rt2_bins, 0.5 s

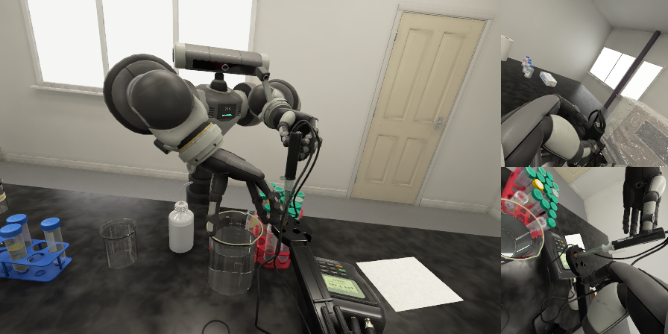R 749 -404 259, 41 -11 -91, 26 97 0, 80, tips 13 -8 104, 17 83 106, 3 86 106, -10 86 102, -24 85 87. L 739 -292 367, 51 -81 -30, -85 -52 -2, 11, tips 12 -28 104, 17 -52 105, 4 -51 104, -11 -47 102, -23 -49 92. Camera 974 -623 475, -66 66 -37, 67 73 10

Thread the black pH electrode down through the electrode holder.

0 128 128 128 128 128 128 0 128 128 128 128 128 128 128 128 128 128 128 128 128 128 128 128 129 126 128 128 128 254 129 128 128 128 128 128 128 128 128 128 128 128 128 128 128
